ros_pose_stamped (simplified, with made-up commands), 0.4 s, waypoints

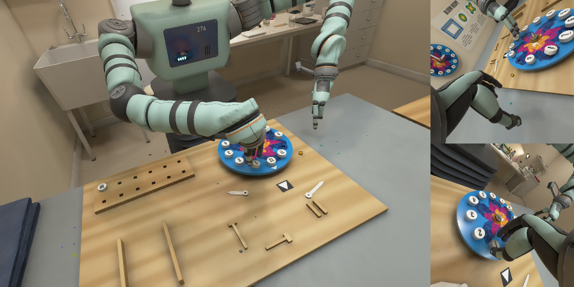R 532 -10 73, 0 0 -100, -64 77 0, 24, tips 13 21 104, 18 57 105, 3 58 105. L 481 237 79, 0 0 -100, -77 64 0, 48, tips 13 2 103, 12 -80 105, 5 -37 62. Base. Camera 915 -239 480, -74 25 -62, 40 91 -10
right_pose: {position: {x: 0.5317, y: -0.0104, z: 0.0726}, orientation: {x: -0.341, y: 0.940, z: -0.001, w: 0.000}}
right_gripper: {position: 0.0241}
right_thumb: {thumb_x: 0.0126, thumb_y: 0.0212, thumb_z: 0.1042}
right_index: {index_x: 0.0183, index_y: 0.0572, index_z: 0.1052}
right_middle: {middle_x: 0.0028, middle_y: 0.0584, middle_z: 0.1055}
left_pose: {position: {x: 0.4806, y: 0.2373, z: 0.0786}, orientation: {x: -0.425, y: 0.905, z: 0.000, w: 0.001}}
left_gripper: {position: 0.0480}
left_thumb: {thumb_x: 0.0128, thumb_y: 0.0022, thumb_z: 0.1034}
left_index: {index_x: 0.0124, index_y: -0.0803, index_z: 0.1045}
left_middle: {middle_x: 0.0047, middle_y: -0.0365, middle_z: 0.0623}
base: {forward: 0.0000, left: 0.0000, turn_left: 0.000}

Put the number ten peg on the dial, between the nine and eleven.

right_pose: {position: {x: 0.4817, y: -0.1502, z: 0.0913}, orientation: {x: -0.283, y: 0.959, z: 0.001, w: 0.001}}
right_gripper: {position: 0.0311}
right_thumb: {thumb_x: 0.0126, thumb_y: 0.0175, thumb_z: 0.1042}
right_index: {index_x: 0.0173, index_y: 0.0619, index_z: 0.1052}
right_middle: {middle_x: 0.0038, middle_y: 0.0614, middle_z: 0.1055}
left_pose: {position: {x: 0.4801, y: 0.2363, z: 0.0790}, orientation: {x: -0.425, y: 0.905, z: 0.000, w: 0.001}}
left_gripper: {position: 0.0478}
left_thumb: {thumb_x: 0.0130, thumb_y: 0.0022, thumb_z: 0.1038}
left_index: {index_x: 0.0129, index_y: -0.0804, index_z: 0.1046}
left_middle: {middle_x: 0.0047, middle_y: -0.0365, middle_z: 0.0622}
base: {forward: -0.0001, left: 0.0000, turn_left: 0.000}
